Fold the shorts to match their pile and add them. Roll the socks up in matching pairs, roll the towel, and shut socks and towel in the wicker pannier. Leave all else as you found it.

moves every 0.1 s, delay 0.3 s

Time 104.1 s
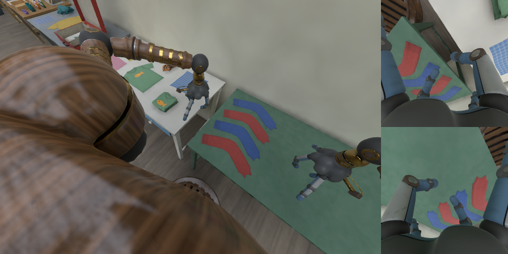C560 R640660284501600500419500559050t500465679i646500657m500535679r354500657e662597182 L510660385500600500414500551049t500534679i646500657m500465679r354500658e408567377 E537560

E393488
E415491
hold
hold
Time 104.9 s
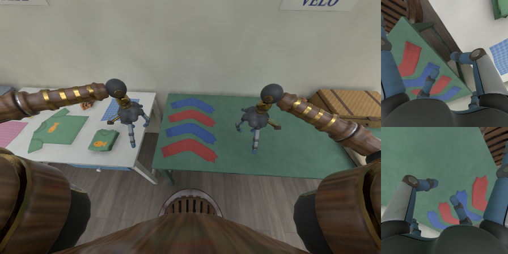C556 R584661354500600500400500500050t500465679i646500657m500535679r354500657e662598285 L420662359500600500400500490049t500534679i646500657m500465679r354500658e342568292 E501556

hold
R500500499 L500500499
R500505499e499506502 L500505499e501506502
R500513499e499514502 L500512499e501514502
R500520499e499520502 L500520499e501521502
R500524499e499523501 L500525499e501525502
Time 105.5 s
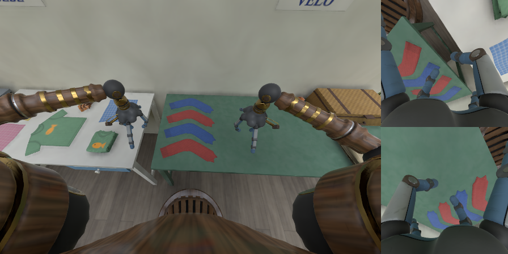C556 R583661355500600500400500499050t500465679i646500657m500535679r354500657e661598286 L418662358500600500401500489049t500534679i646500657m500465679r354500658e341568291 E500556

R500524499e499523501 L500524499e501525502
R500522499e499522502 L500521499e501523502
R500520499e499522502 L500520499e501522502
R500519499e499522502 L501520499e501522502
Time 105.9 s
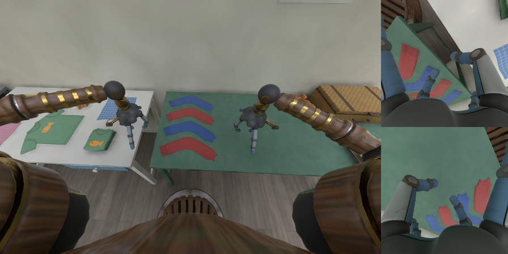C556 R583663355500600500400500499050t500465679i646500657m500535679r354500657e661597286 L418663358500600500401500489049t500534679i646500657m500465679r354500658e341568291 E500556

R500520499e499521502 L501520499e501522502
R500520499e499521502 L500520499e501521502
R500516499e500519503 L500516499e501518502
R500508499e500512503 L500508499e501512502
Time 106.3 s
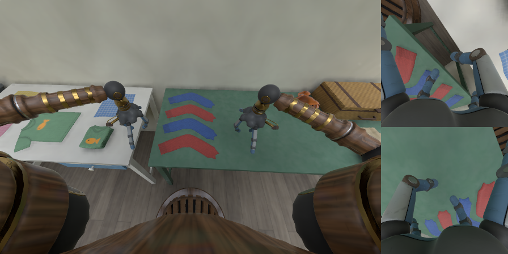C556 R583663355500600500400500499050t500465679i646500657m500535679r354500657e661597286 L419663358500600500401500489049t500534679i646500657m500465679r354500658e341568291 E500556

hold
hold
hold
hold
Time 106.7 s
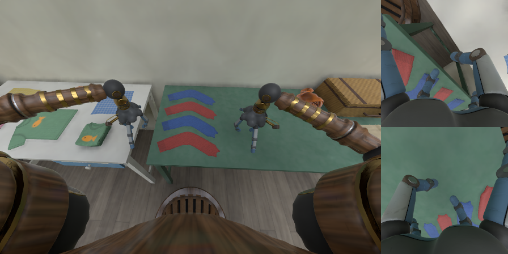C556 R583661355500600500400500499050t500465679i646500657m500535679r354500657e661597286 L419661358500600500401500489049t500534679i646500657m500465679r354500658e341568291 E500556

R498500502500501500500 L502500502
R486500514500505500500 L515500515500498500500
R474501527500510500500 L529500530500495500500
R468502534500512500500 L535502537500494500500
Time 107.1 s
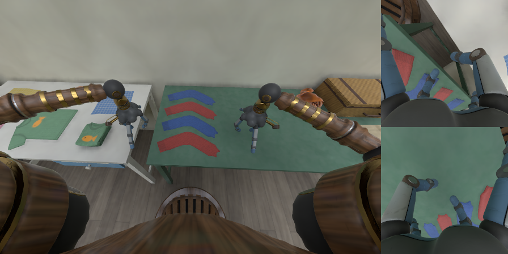C556 R583661355500600500400500499050t500465679i646500657m500535679r354500657e661598286 L419662358500600500401500489049t500534679i646500657m500465679r354500658e341568291 E500556

R468502535500512500500 L535502537500494500500e531507543
R468501532501512500500 L533500535501494500500e532505540
R468501530501512500500 L532500533501495500500e531504536
R468502529501513500500 L531502532501495500500
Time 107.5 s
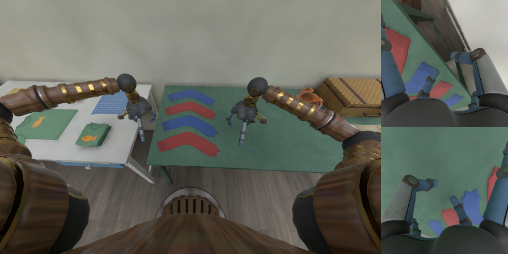C556 R572662367500600499401501514050t500465679i646500657m500535679r354500657e654600299 L430662371500600499402500482050t500534679i646500657m500465679r354500658e349571304 E500556

R468503530501513500500 L530502533501494500500
R468505530501512501500e469502531 L530503533501494500500
R468505530502511501500 L529505533502495500500
R468509529502509500500 L527509532502496500500e535508525
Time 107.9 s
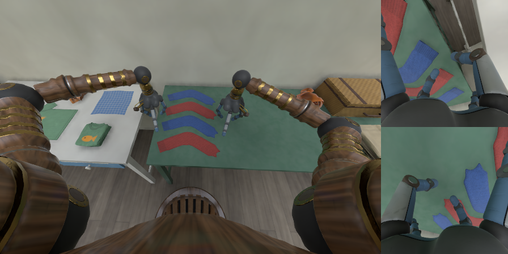C556 R558663380501600499405501533050t500465679i646500657m500535679r354500657e641602315 L444663387500600499403500474050t500534679i646500657m500465679r354500658e362573321 E500556

R467515528501507500500 L526514530501497500500e536510523
R467521527501506500500 L525521530501497500500e537514521
R470523525502505500500 L523524528502497500500
R482515515502503500500 L514515517
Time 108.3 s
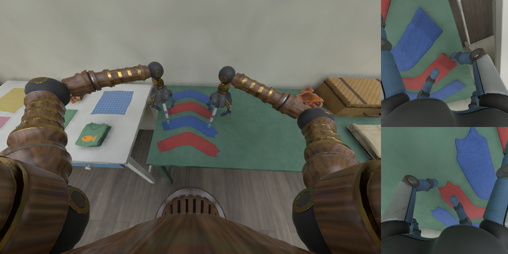C556 R543667393500600499412501547050t500465679i646500657m500535679r354500657e627603327 L456667401500600499406499467050t500535679i646500657m500465679r354500658e377576332 E500556

hold
L499498498
hold
L499500499500500500500
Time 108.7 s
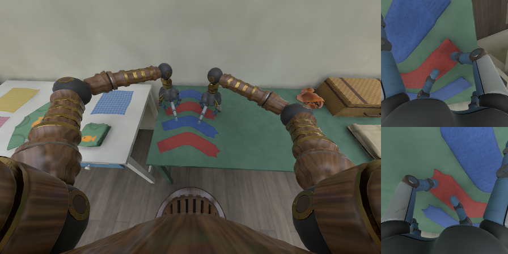C556 R533674401501600499415501553050t500465679i646500657m500535679r354500657e613605334 L464674410500600499407499464050t500534679i646500657m500465679r354500658e390581339 E500556

hold
R500500500
R500500500
hold
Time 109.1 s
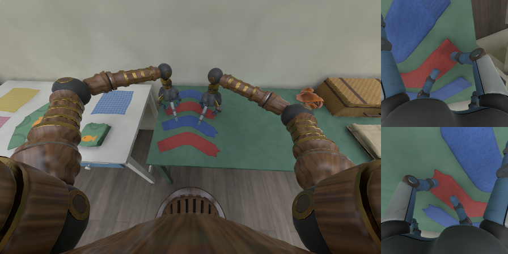C556 R533674401501600500415501552050t500465679i646500657m500535679r354500657e614605335 L464674411500600500407500464050t500535679i646500657m500465679r354500658e390581340 E500556

hold
hold
R500504500500500501500 L500504499
R500509501 L500509499
R501511501 L500511499
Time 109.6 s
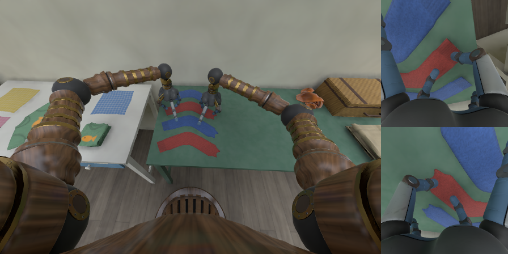C556 R533674401501600500415501552050t500465679i646500657m500535679r354500657e613605335 L464674411500600500407500464050t500535679i646500657m500465679r354500658e390581340 E500556

R501509501 L500510499
R500505500 L500506499
hold
hold
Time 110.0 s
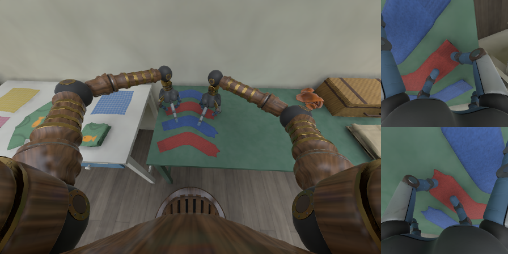C556 R533678402500600500415500552050t500465679i646500657m500535679r354500657e613607334 L463678411500600500407500464050t500535679i646500657m500465679r354500658e390583339 E500556

L500499498
hold
R500500499
hold
R500499498
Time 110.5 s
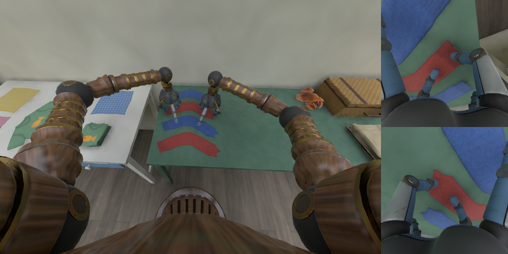C556 R533679402500600500415500552050t500465679i646500657m500535679r354500657e613608334 L463679411500600500407500464050t500535679i646500657m500465679r354500658e391584339 E500556

hold
hold
hold
R500500499 L500500499
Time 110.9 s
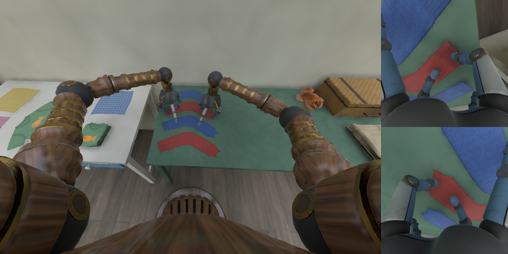C556 R533679402500600500415500552050t500465679i646500657m500535679r354500657e613608334 L463679411500600500407500464050t500535679i646500657m500465679r354500658e391584339 E500556

R500501499 L500502499
R500502499 L501503499
R500502499 L501503499
R500502499 L500503499
R500502499 L499503499
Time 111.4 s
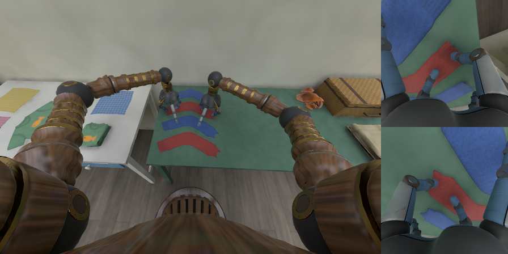C556 R533679402500600500415500552050t500465679i646500657m500535679r354500657e613608334 L463680411500600500407500464050t500535679i646500657m500465679r354500658e391584339 E500556

R500502499 L500502499
R500502499 L500503499
R500503499
R500503499 Lt500501500
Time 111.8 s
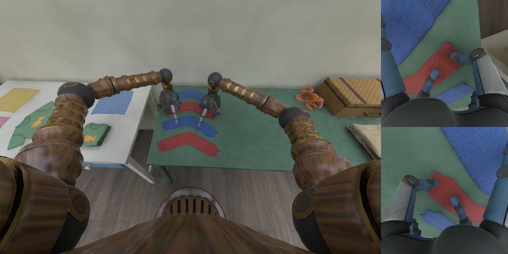C556 R533681402500600500415500552050t500465679i646500657m500535679r354500657e612609334 L464681411500600500407500464049t500534679i646500657m500466679r354500658e391585339 E500556

R500503499
hold
Lm501499501
Rt500500501m500501501
Lt500500501m501498501
hold
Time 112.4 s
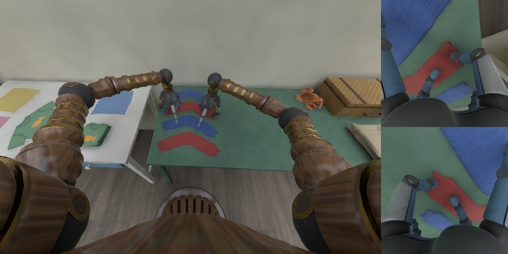C556 R533681403500600500415500552049t500466679i646500657m500534679r354500657e612609334 L464681411500600500407500464049t500535678i646500657m500466678r354500658e391586340 E500556

Rm500501501
Rt500505500m500496500 Lt500496500m500504500
R499503500 L501503500t500495500
R498502500t500505500m500496500 L502503500t500495500
R498502501t500505500m500496500 L502503500t500496500m500504500
R498502501t500504500m500496500 L502503500t500496501m500504501
R498502500t500504500 L503503500t500496501
R497502500t500504501m500497501 L503502499t500496501m500504501
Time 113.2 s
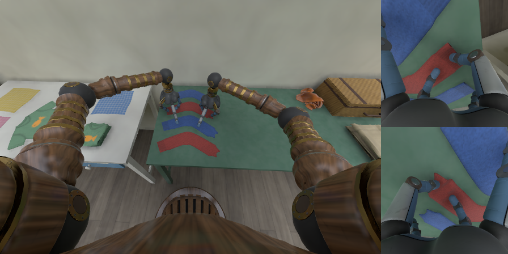C556 R533681403500600500415500552040t500471679i646500657m500531678r354500657e612609334 L464681411500600500407500464040t500529678i646500657m500469678r354500658e392586340 E500556

R497502501t500504501m500497501 L503503499t500495500m500504500
R497502501t500504501m500497501 L503503500500500499500t500495500m500505500
Rt500505500m500496500 Lt500495500m500505500
R498503500t500505500m500496500 L502502499t500496500m500504500
